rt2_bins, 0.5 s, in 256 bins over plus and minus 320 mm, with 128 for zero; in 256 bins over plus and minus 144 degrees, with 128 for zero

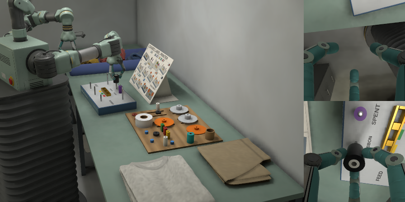R 589 10 135, 5 -2 -100, -77 64 -5, 31, tips 0 -23 146, 20 11 147, -21 12 146. L 413 242 259, 0 0 -100, 0 -100 0, 61, tips 0 39 146, 33 -19 147, -33 -19 147. Base. Camera -624 -1699 866, 61 69 -40, 75 -66 0

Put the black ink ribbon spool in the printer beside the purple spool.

0 128 128 115 128 128 128 227 128 128 128 128 128 128 128 128 128 128 128 128 128 128 128 145 128 128 128 128 128 128 128 128 128 128 128 128
